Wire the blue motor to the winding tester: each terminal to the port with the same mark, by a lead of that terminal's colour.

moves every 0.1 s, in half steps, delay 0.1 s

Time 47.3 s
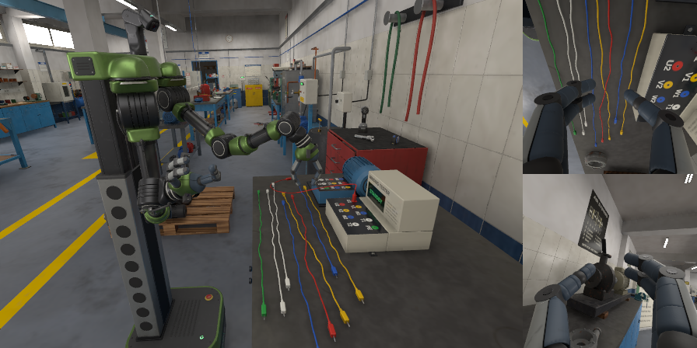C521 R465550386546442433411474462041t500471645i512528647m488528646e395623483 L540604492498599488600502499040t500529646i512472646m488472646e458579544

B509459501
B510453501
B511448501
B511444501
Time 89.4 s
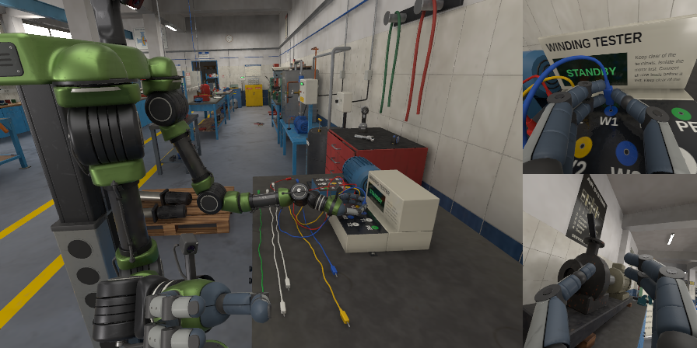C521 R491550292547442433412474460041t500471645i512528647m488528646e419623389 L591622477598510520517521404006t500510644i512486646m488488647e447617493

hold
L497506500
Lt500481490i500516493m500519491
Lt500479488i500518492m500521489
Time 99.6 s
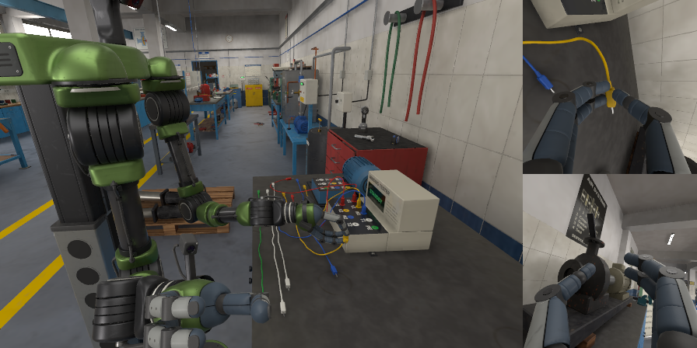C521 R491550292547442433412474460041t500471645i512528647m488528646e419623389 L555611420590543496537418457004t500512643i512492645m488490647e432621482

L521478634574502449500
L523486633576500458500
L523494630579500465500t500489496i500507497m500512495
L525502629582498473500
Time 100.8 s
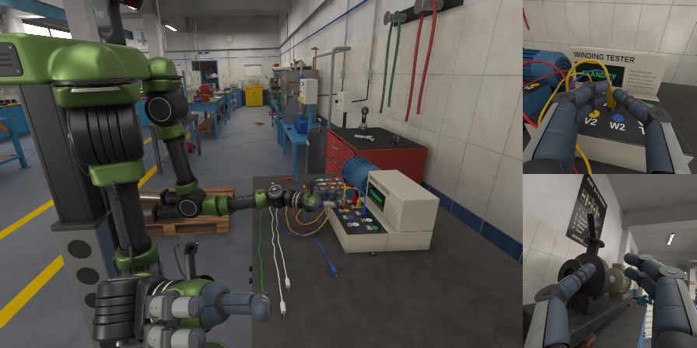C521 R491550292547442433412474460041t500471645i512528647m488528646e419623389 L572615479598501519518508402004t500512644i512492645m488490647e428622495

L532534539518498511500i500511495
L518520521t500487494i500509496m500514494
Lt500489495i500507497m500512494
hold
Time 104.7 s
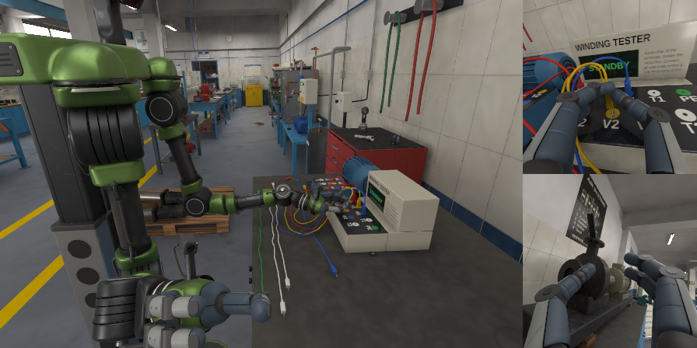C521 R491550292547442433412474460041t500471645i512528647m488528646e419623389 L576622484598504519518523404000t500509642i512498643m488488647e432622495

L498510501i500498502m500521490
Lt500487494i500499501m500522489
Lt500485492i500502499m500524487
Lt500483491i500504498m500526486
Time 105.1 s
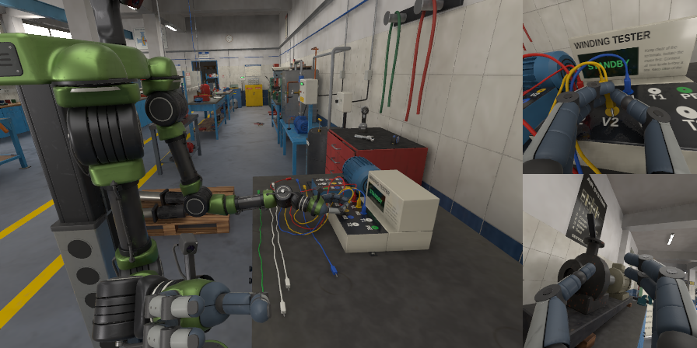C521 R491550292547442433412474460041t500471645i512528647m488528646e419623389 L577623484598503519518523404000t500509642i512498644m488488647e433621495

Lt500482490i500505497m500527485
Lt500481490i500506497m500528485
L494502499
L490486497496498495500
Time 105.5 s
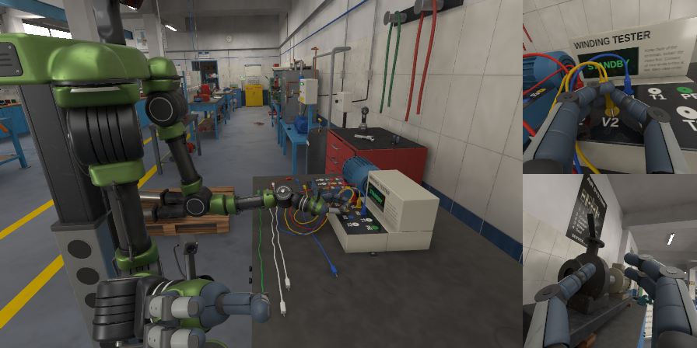C521 R491550292547442433412474460041t500471645i512528647m488528646e419623389 L577623484598503519518523404000t500509642i512498643m488488647e433621495

L481464492491498492500
L466426481478496481500
L450398467464494475500
L436398445445494474500i500505498m500529484
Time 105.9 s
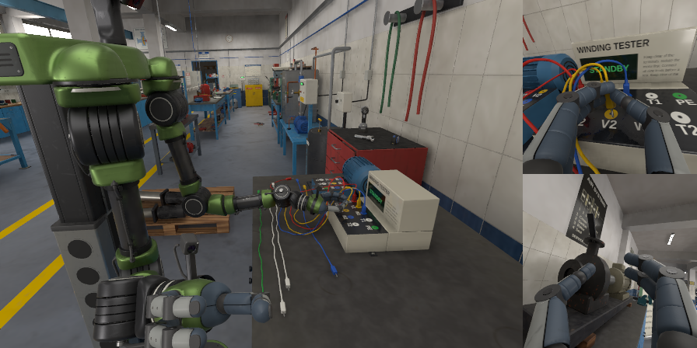C521 R491550292547442433412474460041t500471645i512528647m488528646e419623389 L574616482598499520520515403000t500509642i512498643m488488647e429622495

L433412425432496479500
L435434411425500487500
L442450406423504491500
L448466401420504497500
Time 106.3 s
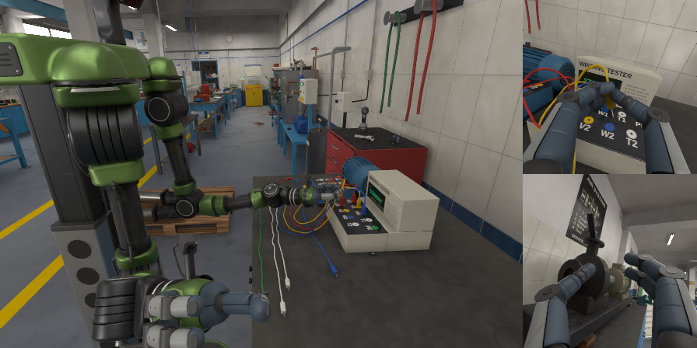C521 R491550292547442433412474460041t500471645i512528647m488528646e419623389 L564603470597497524522478405000t500509642i512498643m488488647e423623494

L450478397418504507500
L456494395418504517500i500504499
L461504399424502525500
L465514401426502531500
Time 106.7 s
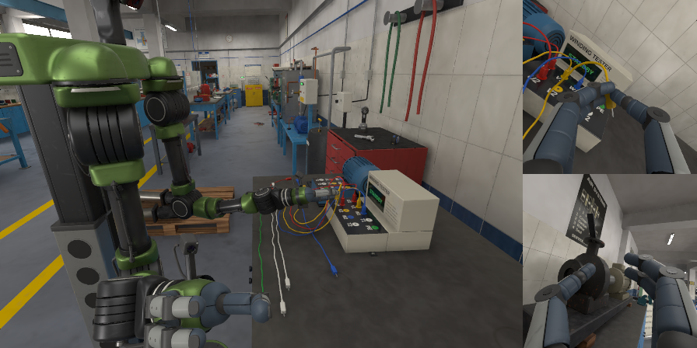C521 R491550292547442433412474460041t500471645i512528647m488528646e419623389 L557600454597510520522439424000t500509642i512498643m488488647e423623492

L467522397426502538500
L467530390425500544500
L466534385427500550500
L464538382432498556500
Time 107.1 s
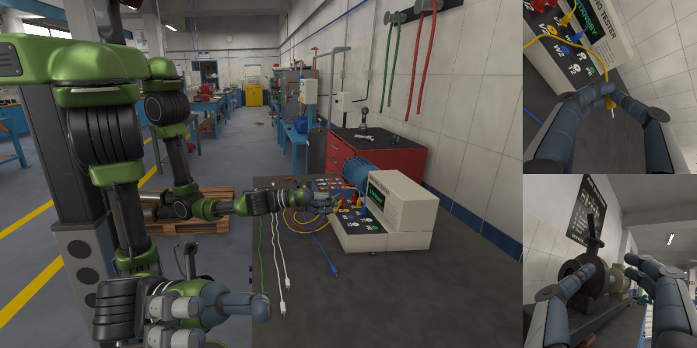C521 R491550292547442433412474460041t500471645i512528647m488528646e419623389 L552604437593536511537420453000t500509642i512499643m488488647e427622487

L463542380437496562500
L463548380443496568500i500503499m500530483
L462552383449494571500
L463558388457494575500
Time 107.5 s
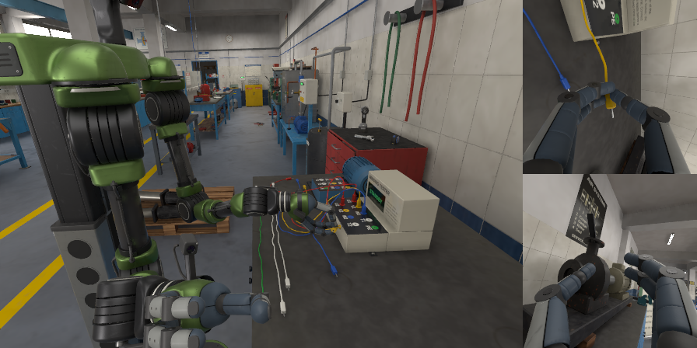C521 R491550292547442433412474460041t500471645i512528647m488528646e419623389 L547612418575566494564425482000t500509642i512499643m488488647e435619477

L466566395466492581500
L469578403477490585500
L476590415489488586500
L483596430501488582500
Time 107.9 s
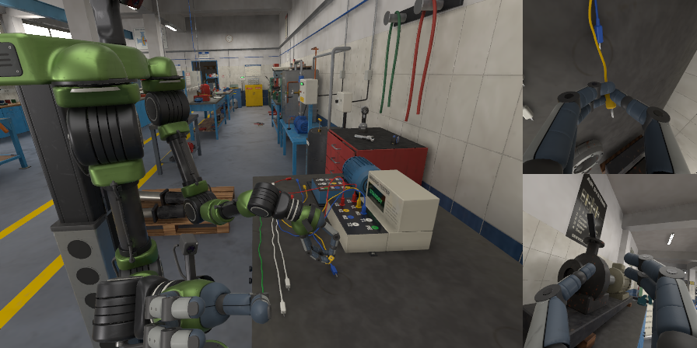C521 R491550292547442433412474460041t500471645i512528647m488528646e419623389 L541624401541590483591458497000t500509642i512499643m488488647e446612465

L488594451510490570500
L493580470514492555500
L495558486512496536500
L498536497508498521500i500502500m500530482
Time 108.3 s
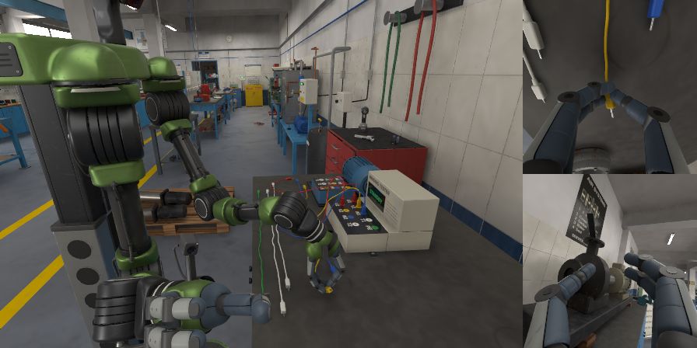C521 R491550292547442433412474460041t500471645i512528647m488528646e419623389 L539640392506599489600494502000t500509642i512499643m488488647e457603456

L498518501506500511500
L497508502
hold
hold
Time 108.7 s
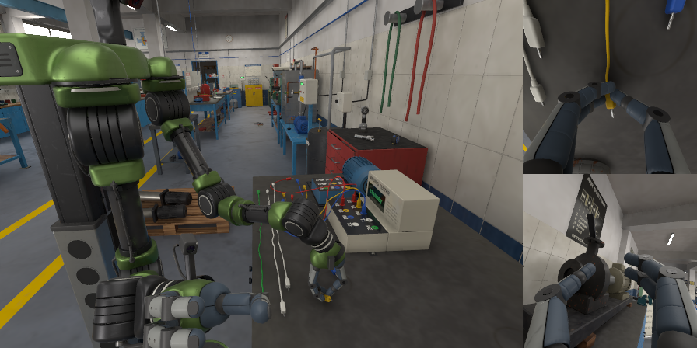C521 R491550292547442433412474460041t500471645i512528647m488528646e419623390 L539643392499600492600501502000t500509642i512499643m488489647e459601454

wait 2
L497502502
L497506502
L497510502
L498512501
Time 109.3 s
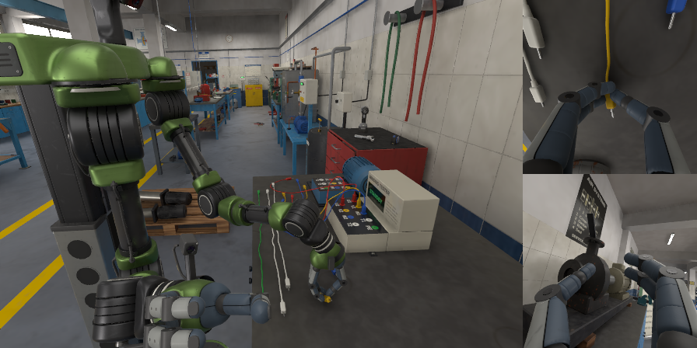C521 R491550292547442433412474460041t500471645i512528647m488528646e419623389 L538643392499600492600501502000t500509642i512499643m488489647e459601455

Li500500501m500531481
L497498502
hold
hold
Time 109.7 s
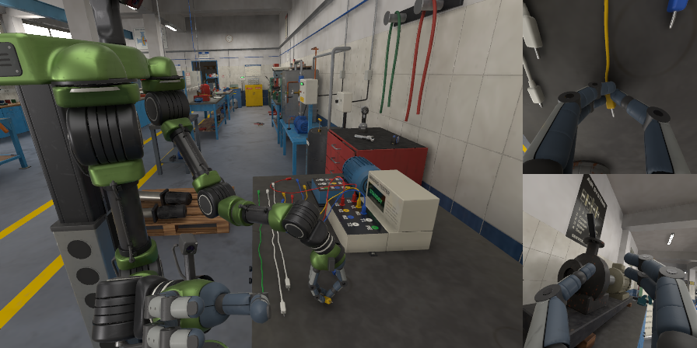C521 R491550292547442433412474460041t500471645i512528647m488528646e419623389 L539644392499600492600501502000t500509643i512499643m488489646e459601454

hold
hold
hold
Lt500488494m500520490
Lt500498499i500500501m500504499
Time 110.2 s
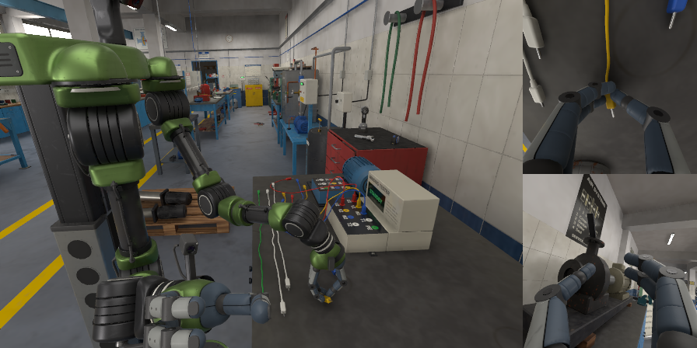C521 R491550292547442433412474460041t500471645i512528647m488528646e419623389 L538643392499600492600501502000t500509643i512499643m488489646e459601454

L500500503t500501500i500499500m500499500
Lt500502500i500497500m500498500
Lt500503500i500495500m500497499
Lt500511501i500484502m500491500
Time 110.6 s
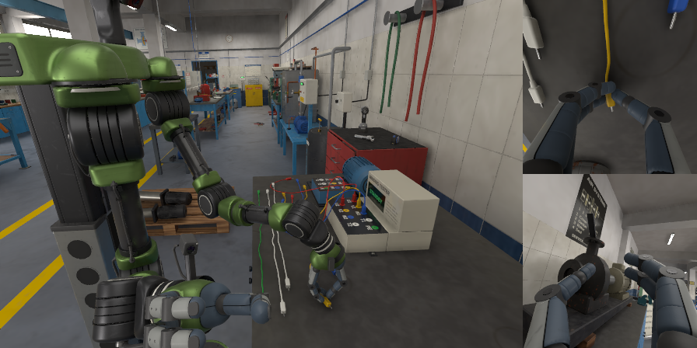C521 R491550292547442433412474460041t500471645i512528647m488528646e419623389 L539644392499600492600501502001t500511643i512498643m488487647e459601455

Lt500517502i500477503m500486500
Lt500513502i500480502m500488500
Lt500508501i500487501
hold
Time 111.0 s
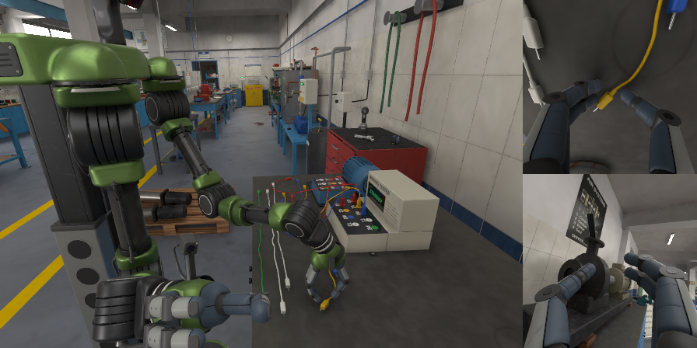C521 R491550292547442433412474460041t500471645i512528647m488528646e419623389 L539644392499600492600501502034t500527645i512476646m488474646e459601455

L497498502
hold
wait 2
L498496501
L498490501
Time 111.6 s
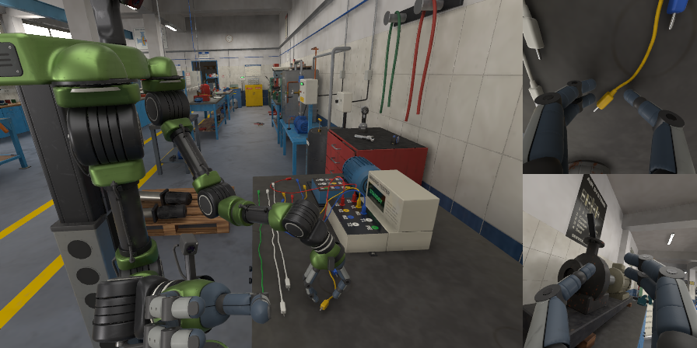C521 R491550292547442433412474460041t500471645i512528647m488528646e419623389 L538644392499600492600501502039t500529645i512473646m488472646e459601455

L498482501
L497476502
L497474502
L497478502
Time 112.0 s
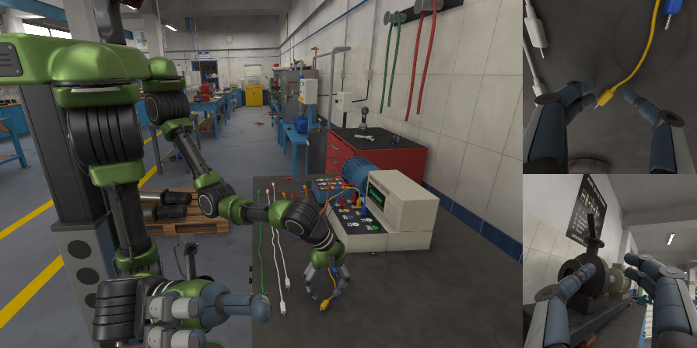C521 R491550292547442433412474460041t500471645i512528647m488528646e419623389 L538641392499600492600501502039t500529645i512473646m488472646e459601454

L498484501
hold
L498494501
hold
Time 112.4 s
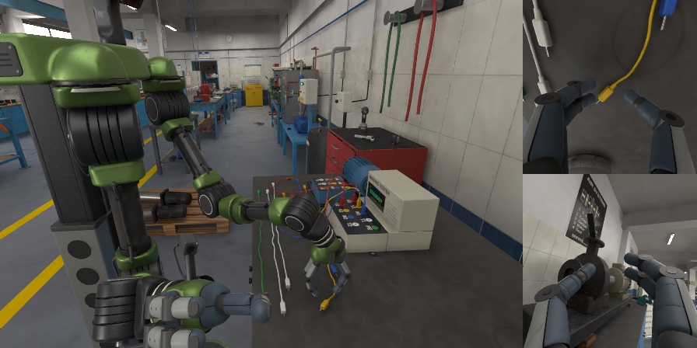C521 R491550292547442433412474460041t500471645i512528647m488528646e419623389 L539639392499600492600501502039t500529645i512473646m488472646e460601454

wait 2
L499498498500510500500
L497498492501524502500
L496496485500548503500
L496496478500568503500
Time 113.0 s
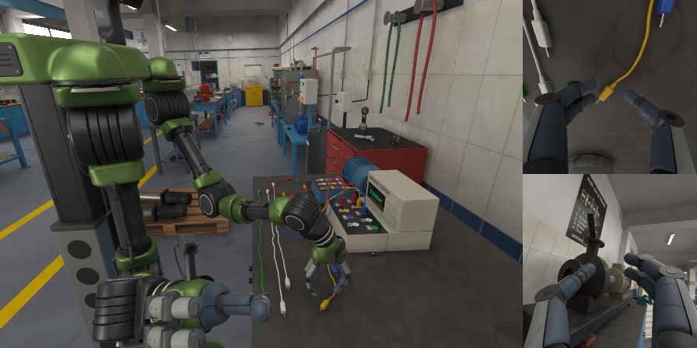C521 R491550292547442433412474460041t500471645i512528647m488528646e419623389 L539639392498600493600502497039t500529645i512473646m488472646e460600454

L497500480496572501500
L498504484494566499500
L498506491496548498500
L496504495499532496500
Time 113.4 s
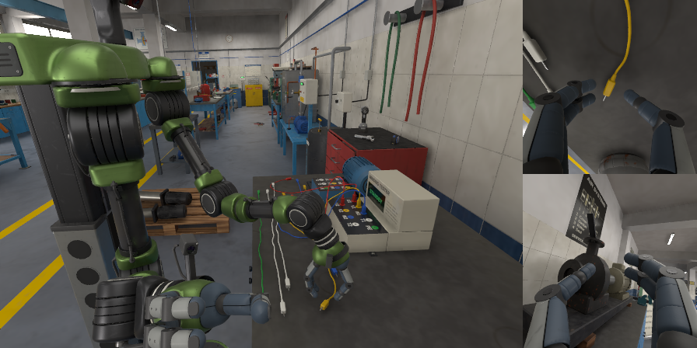C521 R491550292547442433412474460041t500471645i512528647m488528646e419623389 L538639388494600493591503459039t500529645i512473646m488472646e462600455

L497502500
L497500502500508497500
hold
hold
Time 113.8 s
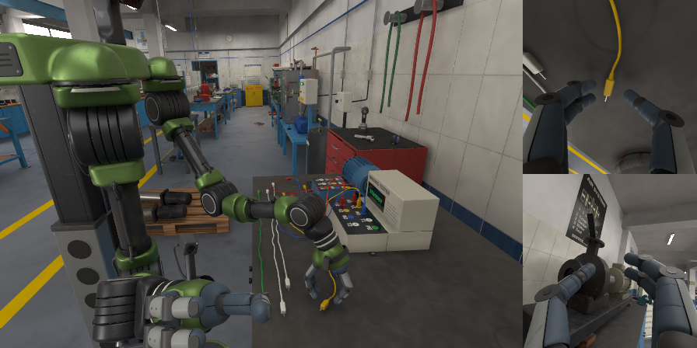C521 R491550292547442433412474460041t500471645i512528647m488528646e419623389 L538640387495600494586501449039t500529645i512473646m488472646e461600456

hold
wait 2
L497500500500514500500t500496500i500504500m500504500
L496502498500516500500
L496500498500514500500t500496500i500504500m500504500
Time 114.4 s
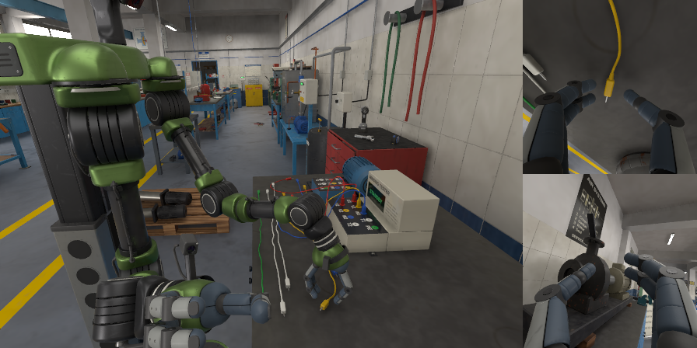C521 R491550292547442433412474460041t500471645i512528647m488528646e419623389 L538640387495600494585501447035t500527645i512474646m488474646e462600456

L496500501t500496500i500504500m500504500
L497498502t500496500i500504500m500504500
Lt500496500i500504500m500504500
Lt500496500i500504500m500504500
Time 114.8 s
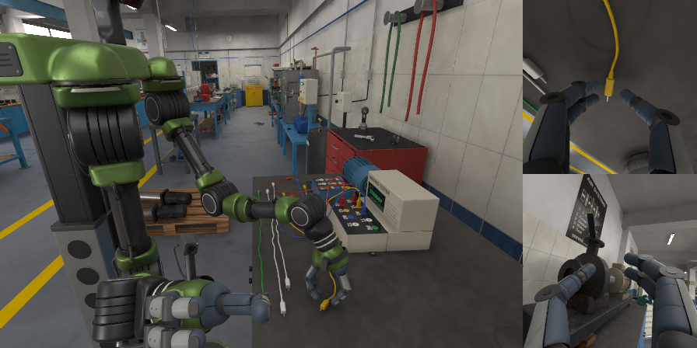C521 R491550292547442433412474460041t500471645i512528647m488528646e419623389 L538640387495600494582501443026t500522645i512479646m488479646e462600456

Lt500496500i500504500m500504500
Lt500496500i500504500m500504500
Lt500496500i500504500m500504500
Lt500496500i500504500m500504500
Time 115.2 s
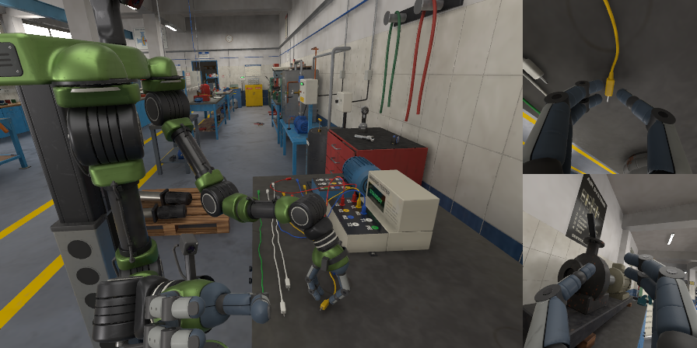C521 R491550292547442433412474460041t500471645i512528647m488528646e419623389 L538640387495600494582501443016t500517645i512484646m488483646e462600456

Lt500496500i500504500m500504500
Lt500496500i500504500m500504500
Lt500496500i500504500m500504500
Lt500496500i500504500m500504500
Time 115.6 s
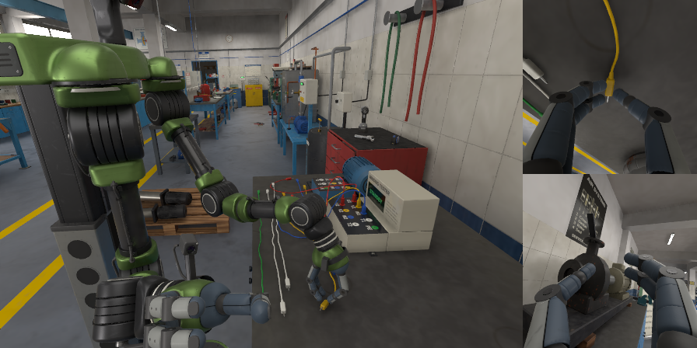C521 R491550292547442433412474460041t500471645i512528647m488528646e419623389 L538640387495600494582501443007t500512645i512488646m488488646e462600456

Lt500496500i500504500m500504500
Lt500496500i500504500m500505500
Lt500496500i500505500m500505500
Lt500499500i500501500m500501500
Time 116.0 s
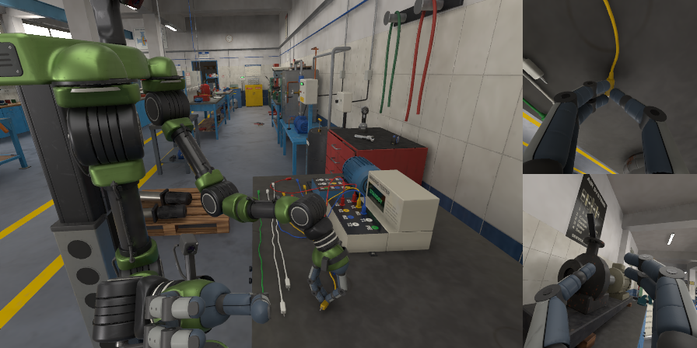C521 R491550292547442433412474460041t500471645i512528647m488528646e419623389 L538640387495600494582501443000t500507645i512493646m488493647e462600456

Lt500493497i500505498m500505498
Lt500486493i500511495m500511495
Lt500481489i500515492m500515492
Lt500485491i500513494m500513494
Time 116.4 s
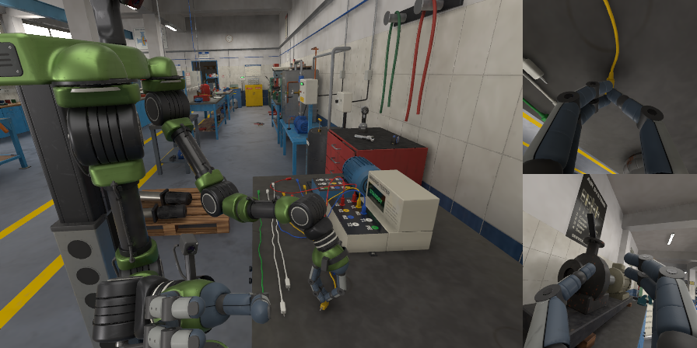C521 R491550292547442433412474460041t500471645i512528647m488528646e419623389 L538640387495600494582501443000t500502643i512497645m488497645e462600456

Lt500498497i500501498m500501498
L498496501t500517502i500484501m500484501
Lt500527503i500475502m500475502
L498492501t500525503
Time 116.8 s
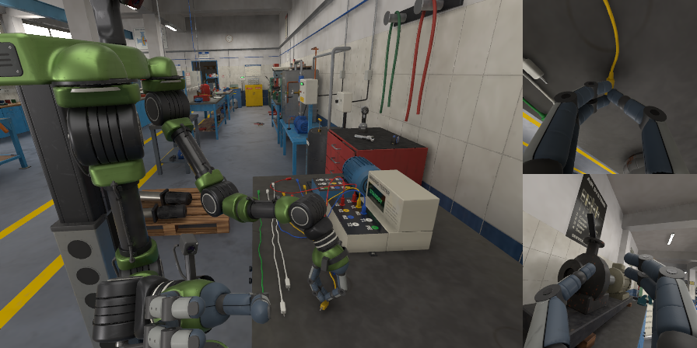C521 R491550292547442433412474460041t500471645i512528647m488528646e419623389 L538640387495600494582501443013t500516644i512485646m488485646e462600456

L497486502t500514501
L497476502i500495500m500495500
L497470502t500501500
L498468501
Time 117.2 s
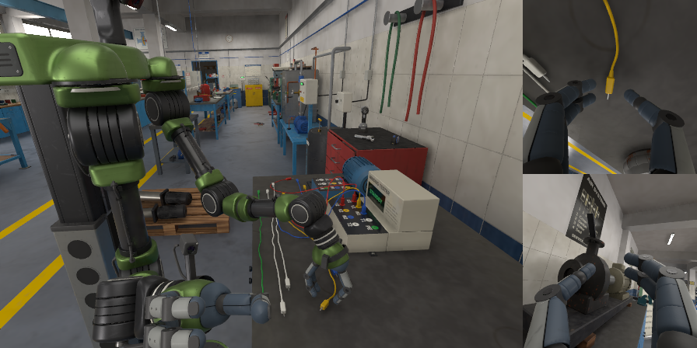C521 R491550292547442433412474460041t500471645i512528647m488528646e419623389 L538637387495600494582501443040t500529645i512472647m488472647e462600456

L498474501
L498480501
hold
hold
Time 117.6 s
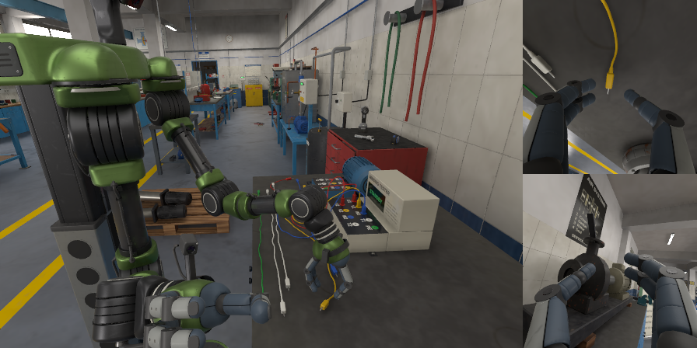C521 R491550292547442433412474460041t500471645i512528647m488528646e419623389 L538634387495600494582501443040t500529645i512472647m488472647e462599455

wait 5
L498498504
hold
hold
hold
L498508504500498500500
L498516504500496500500
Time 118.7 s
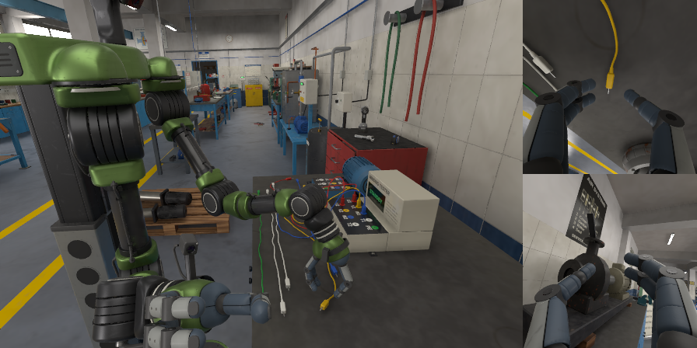C521 R491550292547442433412474460041t500471645i512528647m488528646e419623389 L538634387495600494582501443040t500529645i512472647m488472647e462600455

L499526506500494500500
L499528506500492500500
L499524506
L498518504
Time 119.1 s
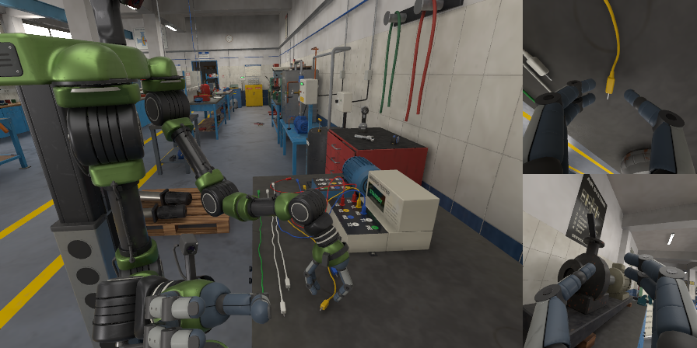C521 R491550292547442433412474460041t500471645i512528647m488528646e419623389 L538639388495600494584502446040t500529645i512472647m488472647e462600456

L500510503500498500500
hold
hold
hold
